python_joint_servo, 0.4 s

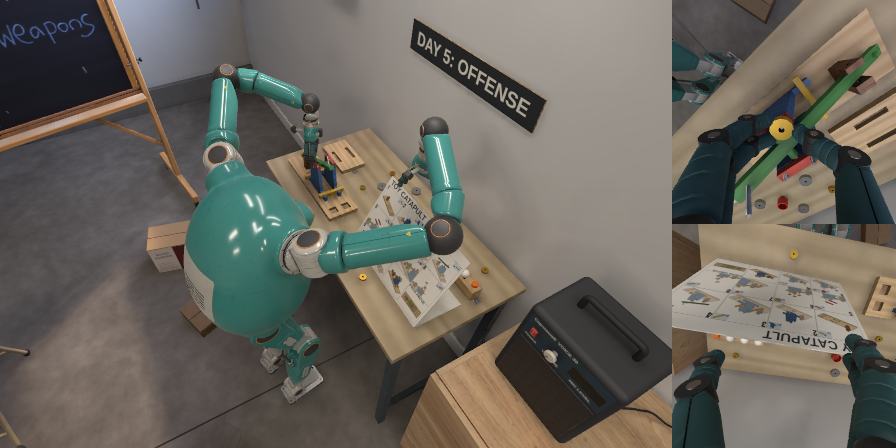R joints 110 73 -66 98 111 -106 -36, 453 -239 339, 0 0 -100, 0 100 0, 126, tips 0 -75 146, 12 74 147, -12 74 147. L joints 124 82 -114 113 -70 70 81, 428 282 178, -2 -3 -100, 82 57 -3, 16, tips 0 16 144, 12 -18 147, -12 -15 145. Torso joints 462. Base. Camera -309 -760 1204, 42 51 -75, 77 -64 -1
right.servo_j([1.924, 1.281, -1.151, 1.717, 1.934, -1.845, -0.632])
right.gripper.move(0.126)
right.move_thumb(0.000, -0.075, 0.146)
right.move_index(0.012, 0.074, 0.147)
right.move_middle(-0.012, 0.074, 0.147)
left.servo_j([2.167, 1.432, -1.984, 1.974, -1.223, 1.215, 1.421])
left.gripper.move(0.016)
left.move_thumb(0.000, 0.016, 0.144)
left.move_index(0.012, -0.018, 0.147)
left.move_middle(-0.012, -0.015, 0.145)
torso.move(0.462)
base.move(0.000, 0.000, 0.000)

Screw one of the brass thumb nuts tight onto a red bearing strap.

right.servo_j([1.921, 1.278, -1.153, 1.715, 1.933, -1.843, -0.632])
left.servo_j([2.109, 1.422, -1.911, 1.973, -1.254, 1.257, 0.635])
left.gripper.move(0.002)
left.move_thumb(0.000, 0.010, 0.142)
left.move_index(0.012, -0.010, 0.145)
left.move_middle(-0.012, -0.011, 0.144)
